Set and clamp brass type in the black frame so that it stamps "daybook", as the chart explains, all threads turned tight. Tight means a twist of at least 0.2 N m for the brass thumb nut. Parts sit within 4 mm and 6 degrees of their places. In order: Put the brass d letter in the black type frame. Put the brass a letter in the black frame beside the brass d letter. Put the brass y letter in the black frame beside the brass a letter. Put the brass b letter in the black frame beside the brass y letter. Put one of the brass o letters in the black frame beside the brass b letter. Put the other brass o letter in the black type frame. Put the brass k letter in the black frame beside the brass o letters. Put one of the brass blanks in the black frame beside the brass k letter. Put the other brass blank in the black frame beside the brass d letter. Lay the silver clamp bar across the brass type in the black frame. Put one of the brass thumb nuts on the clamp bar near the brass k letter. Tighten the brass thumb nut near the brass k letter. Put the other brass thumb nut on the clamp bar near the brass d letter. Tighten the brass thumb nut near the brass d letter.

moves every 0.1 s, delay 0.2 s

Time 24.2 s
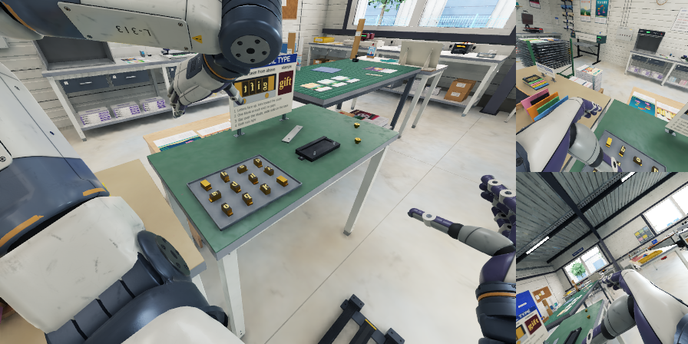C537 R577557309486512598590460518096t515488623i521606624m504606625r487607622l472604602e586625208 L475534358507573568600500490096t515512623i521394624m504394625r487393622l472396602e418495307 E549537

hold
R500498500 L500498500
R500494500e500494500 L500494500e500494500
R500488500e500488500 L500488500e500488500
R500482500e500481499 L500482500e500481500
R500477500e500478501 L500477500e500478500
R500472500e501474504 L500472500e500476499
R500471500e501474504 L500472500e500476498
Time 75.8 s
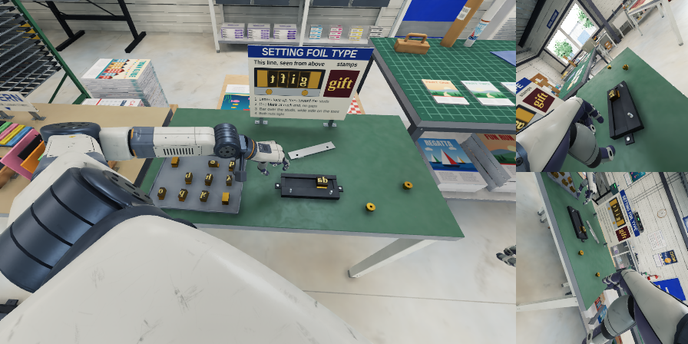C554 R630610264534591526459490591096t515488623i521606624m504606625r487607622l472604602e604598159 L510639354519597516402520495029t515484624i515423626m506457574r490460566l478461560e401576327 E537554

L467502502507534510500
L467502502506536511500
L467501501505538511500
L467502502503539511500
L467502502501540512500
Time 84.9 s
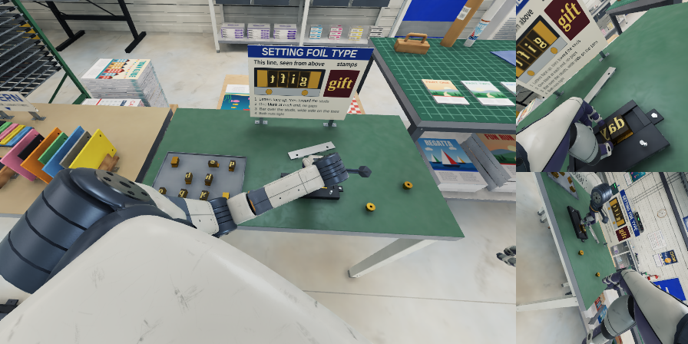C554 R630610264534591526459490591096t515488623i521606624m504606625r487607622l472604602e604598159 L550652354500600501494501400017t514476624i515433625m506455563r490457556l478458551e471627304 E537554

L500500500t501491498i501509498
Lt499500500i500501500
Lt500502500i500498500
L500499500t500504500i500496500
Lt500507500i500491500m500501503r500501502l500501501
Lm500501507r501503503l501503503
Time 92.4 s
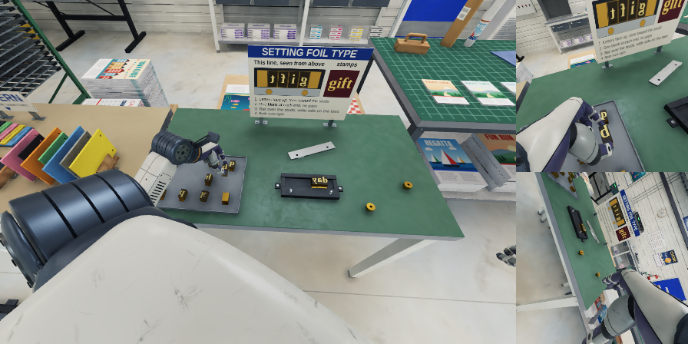C554 R630610264534591525459490591096t515488623i521606624m504606625r487607622l472604602e604598159 L477639357541590487499486401017t515476624i515433626m506456563r490458557l478458552e416624276 E537554

L569499496500501500500
L568500496501501499500
L567500496503501499500
L563501495504501498500
L557502495505501498500
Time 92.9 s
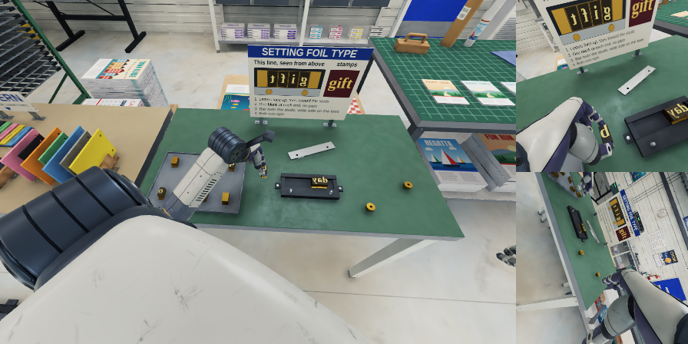C554 R630610264534591525459490591096t515488623i521606624m504606625r487607622l472604602e604598159 L510639356541590485497485401017t515476624i515433626m506455562r490457556l478458551e438631289 E537554

L551504496506501497500
L544506497507501497500e517500506
L537510497507501497500e508499506
L527513498506501498500e504500502
L517516498504501498500
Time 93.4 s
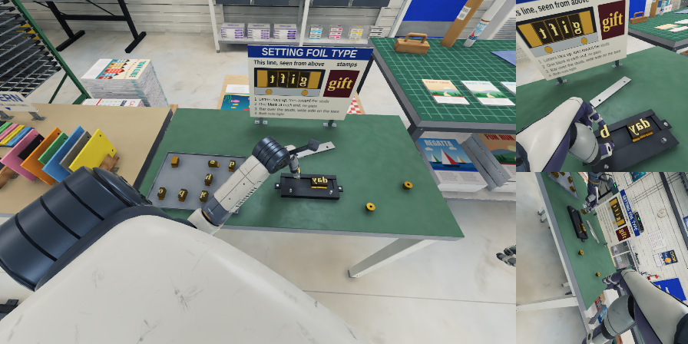C554 R630610264534591525459490591096t515488623i521606624m504606625r487607622l472604602e603598159 L536641354543590493495494400017t515476624i515433626m506455562r490457556l478458551e451632291 E537554

L509515499503500498500
L504512499
L501508500
L499504500
hold
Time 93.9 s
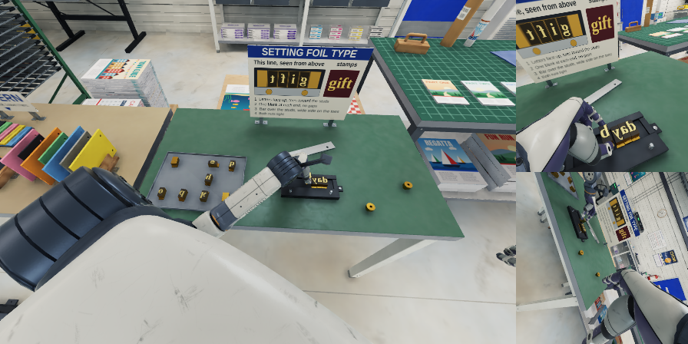C554 R630610264534591526459490591096t515488623i521606624m504606625r487607622l472604602e604598159 L543648354545589498495500400017t515476624i515433626m506455562r490457556l478458551e452633289 E537554

hold
L500499500
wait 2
L502504500
L503508500501501501500
L503508501
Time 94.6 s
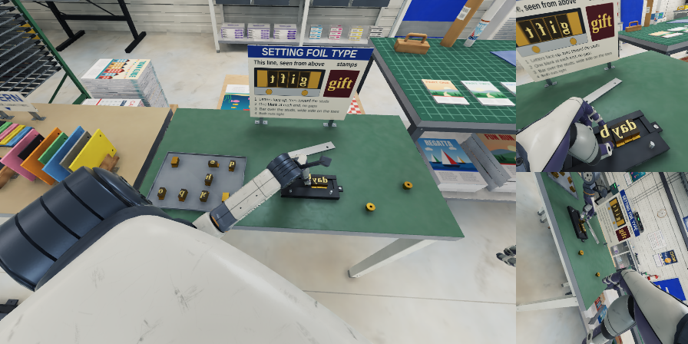C554 R630610264534591526459490591096t515488623i521606624m504606625r487607622l472604602e604598159 L543648354546589498495500400017t515476624i515433626m506455562r490457556l478458551e452633288 E537554

L501504502
L500503502
L500504501
L501504500e498499504
L502502499e496498507
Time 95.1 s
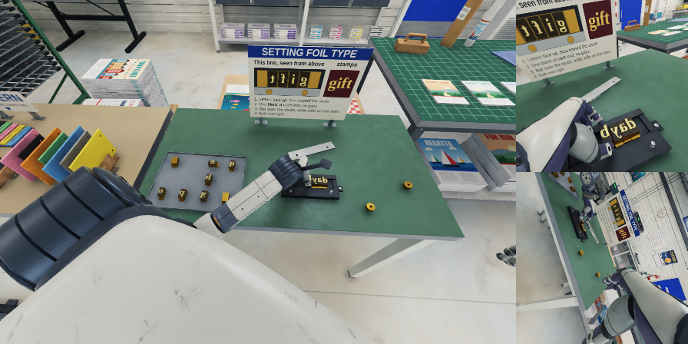C554 R630610264534591526459490591096t515488623i521606624m504606625r487607622l472604602e604598159 L544652354545589498494501400018t515477624i515433626m506455562r490457556l478458551e452633288 E537554

L502501499e497498506
L501501499
hold
hold
L500500500t501491498i501509498
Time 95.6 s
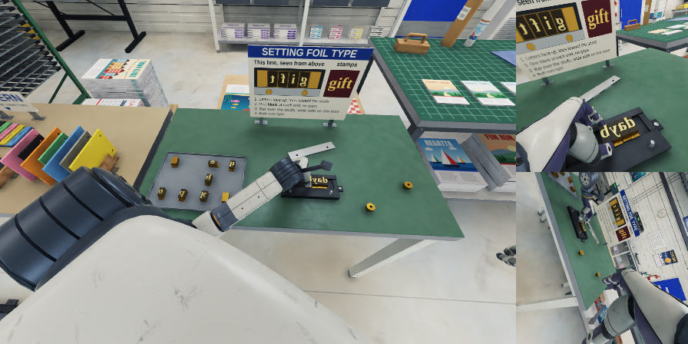C554 R630610264534591526459490591096t515488623i521606624m504606625r487607622l472604602e604598159 L544653354545589498494501400018t515477624i515433626m506455562r490457556l478458551e451633290 E537554

Lt500501500i500501500
Lt500502500i500498500
Lt500504500i500496500
Lt500508500i500489500m500501503r500501502l500501501
Lm500501506r500503503l500502504
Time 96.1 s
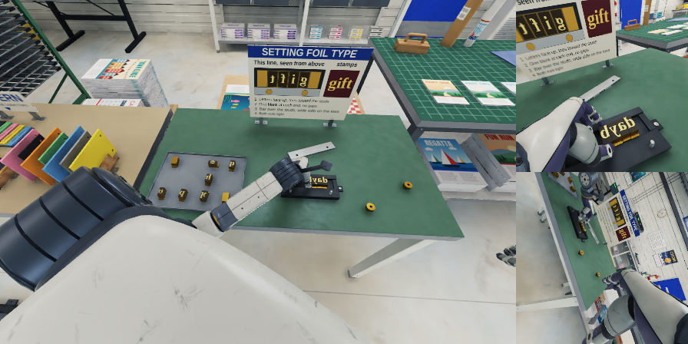C554 R630610264534591526459490591096t515488623i521606624m504606625r487607622l472604602e604598159 L544653354545589498494501400023t515480624i515430626m506455562r490457556l478458551e451633290 E537554

Lt500503500i500494500r500501505l500501503
Lt500499500m500500506r500501503l501501505
L500496500i500501500m500500506r500500502l501501504
L500489500r500501505l501501504
L496481501500499500500m500500503l500500502
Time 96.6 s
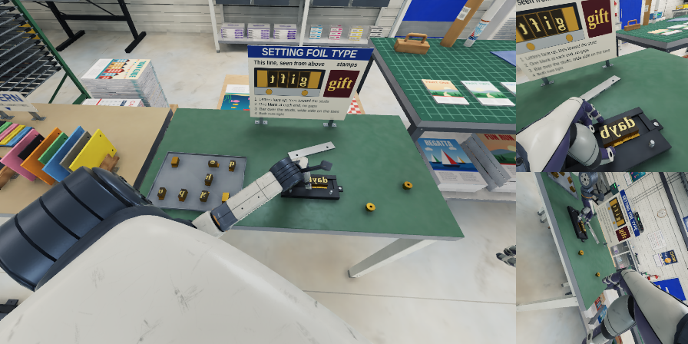C554 R630610264534591526459490591096t515488623i521606624m504606625r487607622l472604602e604598159 L544652354545589498494501400030t515484624i515422626m506456571r490459561l479461557e451633290 E537554

L489476502500498500500r500500504l500500502
L476475505502493499500r500500502
L463480507505486497500
L449487509508479495500e474503473
L440492510509474494500e473503463
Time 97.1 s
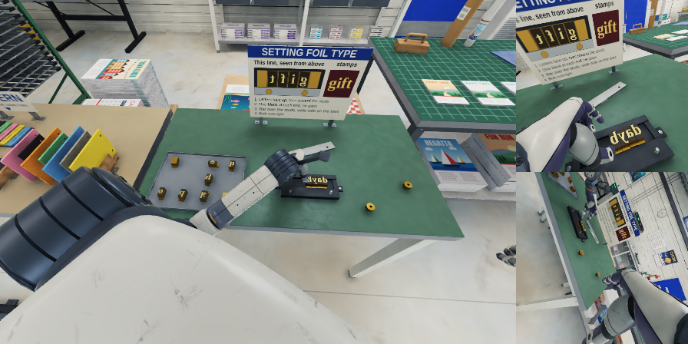C554 R630610264534591526459490591096t515488623i521606624m504606625r487607622l472604602e603598159 L536642356546589505503504400030t515484624i515423626m506456574r490460566l478461560e448633289 E537554

L435495512508470493500e477502459
L434498513506469492500e479499464
L433500514504468493500e479497475
L433501514501468493500e487498480
L433502514499466494500e490498490
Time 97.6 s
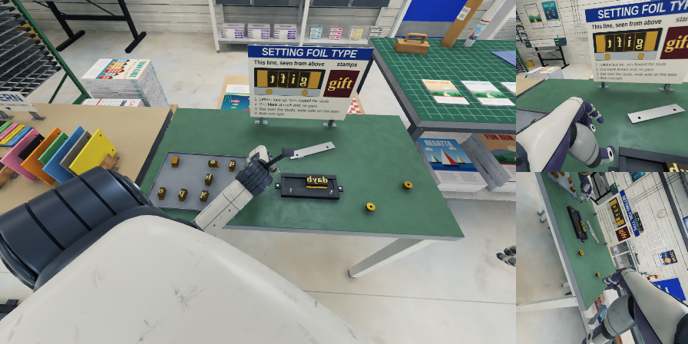C554 R630610264534591526459490591096t515488623i521606624m504606625r487607622l472604602e603598159 L506639363546581537549511414030t515484624i515423626m506456574r490460566l478461560e436633273 E537554

L434502514497466494500e496499498
L438503514495467496500e505501504
L443504514492468497500e511502512
L450505513491469499500e515502519
L458505512490472501500e518502523
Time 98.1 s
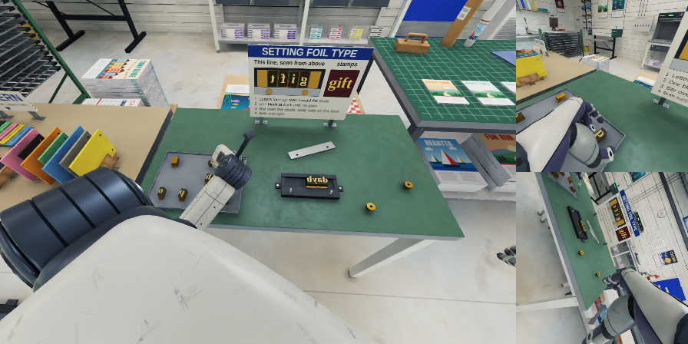C554 R630609264534591526459490591096t515488623i521606624m504606625r487607622l472604602e604598159 L474640370528580553587501451030t515484624i515423626m506456574r490460566l478461560e435632271 E537554

L467506509490476502500e520503522
L474507508491479502500
L481510506493483502500
L487512505495487502500e507499514
L492512502496492502500e499498510
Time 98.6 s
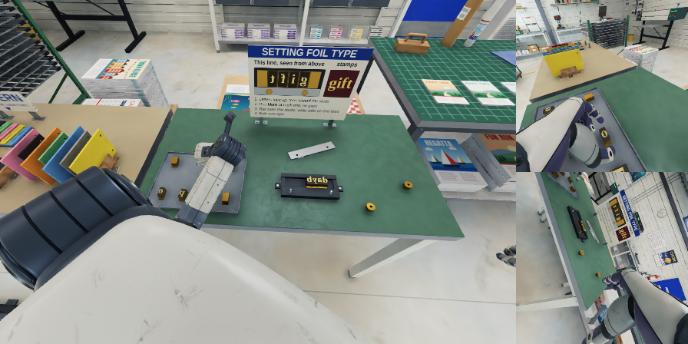C554 R630610264534591526459490591096t515488623i521606624m504606625r487607622l472604602e603598159 L457644374505588547600499491030t515484624i515423626m506456574r490460566l478461560e443633281 E537554

L496510501e496499505
L499508500
L500505500
hold
hold
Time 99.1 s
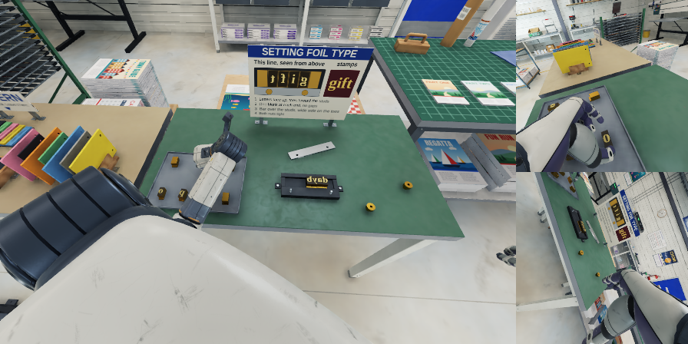C554 R630610264534591526459490591096t515488623i521606624m504606625r487607622l472604602e604598159 L455648375502589545600500496030t515484624i515423626m506456574r490460566l478461560e443633283 E537554

hold
L500508500500501500500
L499515499500502500500
L499518499
L500514500
L500509500
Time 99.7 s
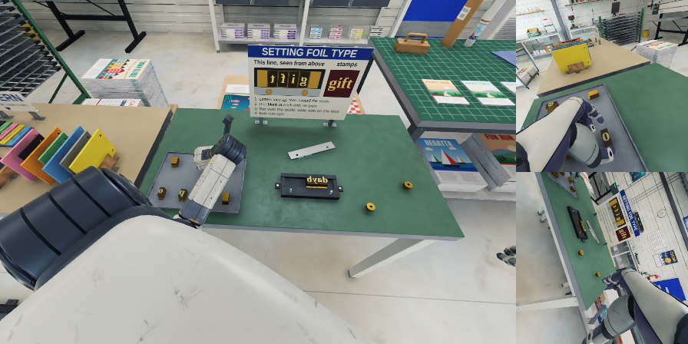C554 R630610264534591526459490591096t515488623i521606624m504606625r487607622l472604602e604598159 L455652375503589545600500494030t515484624i515423626m506456574r490460566l478461560e442633281 E537554

L500505500
hold
hold
hold
Lt500495500i500507500
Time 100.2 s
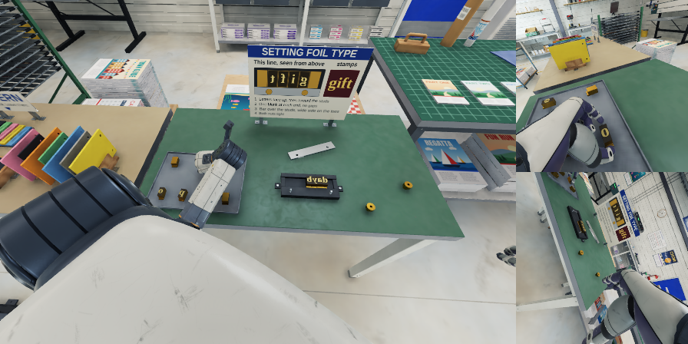C554 R630610264534591526459490591096t515488623i521606624m504606625r487607622l472604602e604598159 L455655375503589545600500494030t515484624i515423626m506456574r490460566l478461560e442633280 E537554

hold
Lt500495500i500507499
Lt500496500i500507499
Lt500496500i500506500
Lt500496500i500502500
Lt500497499i500503499
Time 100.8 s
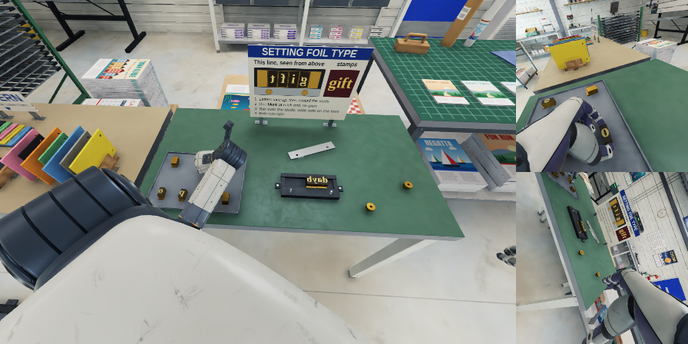C554 R630610264534591526459490591096t515488623i521606624m504606625r487607622l472604602e604598159 L455655375503589545600500494019t515478625i515432626m506456574r490460566l478461560e442633280 E537554

Lt501490498i502509497m500500498r500500498l501500498
Lt501484496i502516495m500500497r500500497l501500497
Lt501483496i502516495m500500497
L500496500t501483496i502516496m500500497r500500497l501500497
L501488500m500500497r500500497
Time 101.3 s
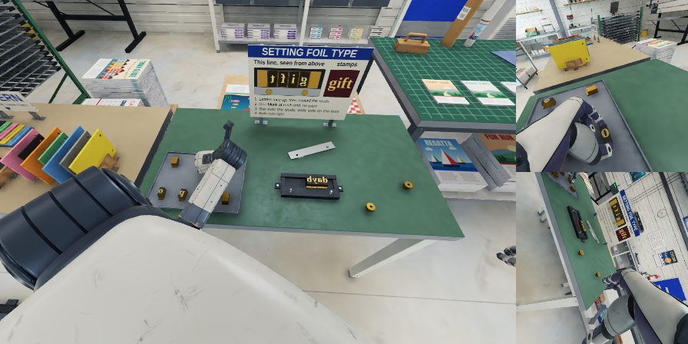C554 R630610264534591526459490591096t515488623i521606624m504606625r487607622l472604602e604598159 L455655375503589545600500494017t515477624i515433625m507456571r490460563l479461557e442633280 E537554

L504479499501501500500t502483496m500500497l501500498
L511472497501502500500m500500497r500500497l500500498e501499509
L524471493500508500500e502499508
L539474490500516500500m500500497r500499497l500500498e502499505
L552482487500525500500e501500499
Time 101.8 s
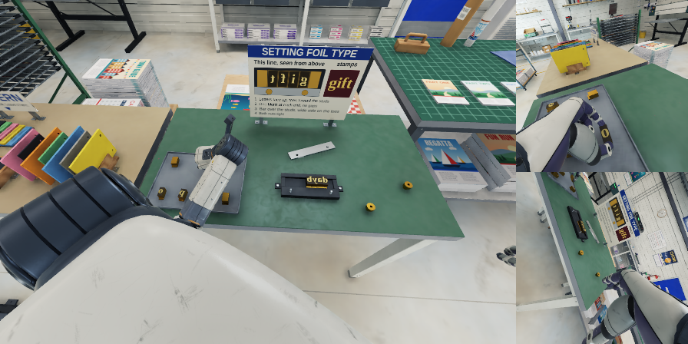C554 R630610264534591526459490591096t515488623i521606624m504606625r487607622l472604602e604598159 L461644373506589545599500487017t515477624i515433625m507456567r490460559l479461554e443633282 E537554

L562487485500531500500m500500497r500499498l500499498e499500498
L566492483500534499500e499500500
L569494483500535499500e499499503
L570497483500536499500m500499499r499499499l500499499e500499506
L570498484500537500500e502498510
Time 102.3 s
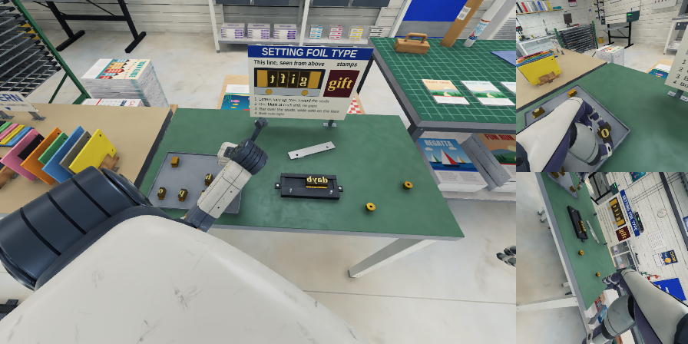C554 R630610264534591526459490591096t515488623i521606624m504606625r487607622l472604602e604598159 L489639366525589538583500444017t515477624i515433625m507456563r491459557l479460552e443633283 E537554

L568500485500537500500e502498514
L566501486500537499500r500498499l500499499e502496517
L559503487500535499500
L552504489500533499500
L542506491500529499500
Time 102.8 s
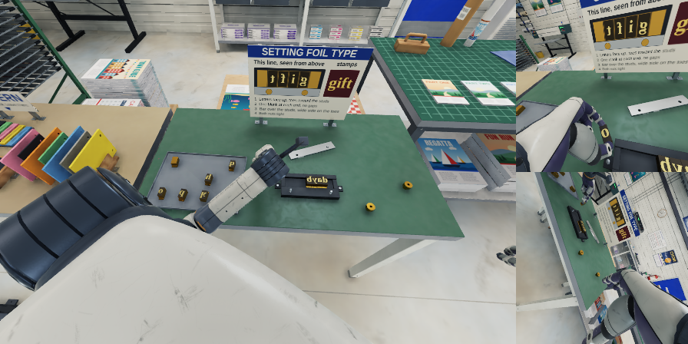C554 R630610264534591526459490591096t515488623i521606624m504606625r487607622l472604602e604598159 L522639358542589517536501407018t515476624i515433625m507455563r490457556l478458551e444632289 E537554

L533508494500525499500
L524512496499520499500
L516516498500514499500
L509517499500508500500
L504514499500504500500
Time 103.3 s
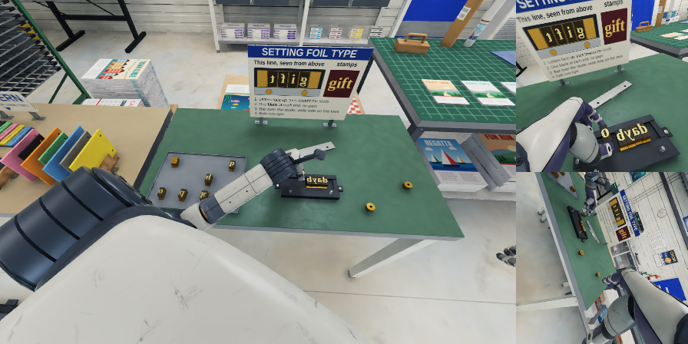C554 R630610264534591526459490591096t515488623i521606624m504606625r487607622l472604602e603598159 L537644354545589499498500400018t515476624i515433625m507455563r490457556l478458550e444630296 E537554

L501508500
L499505500
hold
hold
hold
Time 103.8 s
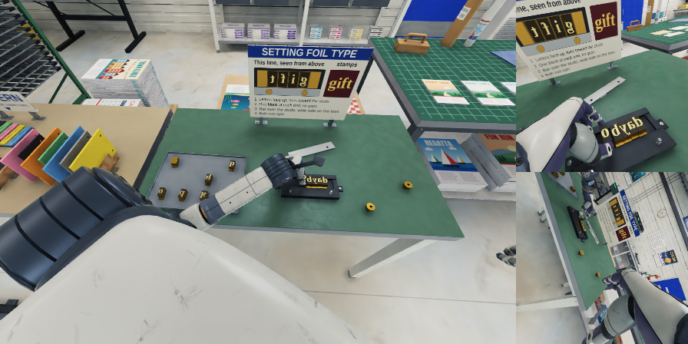C554 R630610264534591526459490591096t515488623i521606624m504606625r487607622l472604602e604598159 L538648354545589498495500400018t515476624i515433625m507455563r490457556l478458550e443630295 E537554

L501504501
L502508501
L502508502
L501504503
L501502502e498499504
L501504501
